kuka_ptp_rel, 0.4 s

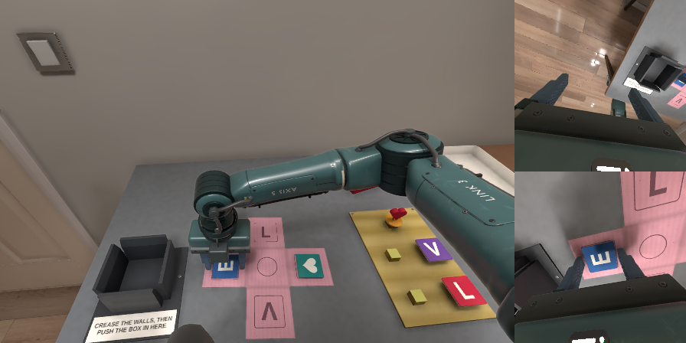R joints 77 19 -97 100 -104 81 -84, 394 -19 814, -1 0 -100, -22 -97 0, 61. L joints 101 74 -84 108 -81 105 -145, 400 371 1035, -1 0 -100, 0 -100 0, 110. Torso joints 366. Base. Camera 112 -20 1303, 74 -18 -65, -24 -97 0

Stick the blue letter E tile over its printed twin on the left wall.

R: PTP_REL {A1 0.27, A2 0.27, A3 0.12, A4 0.42, A5 0.29, A6 0.37, A7 0.11}
R: GRIP(62.5)
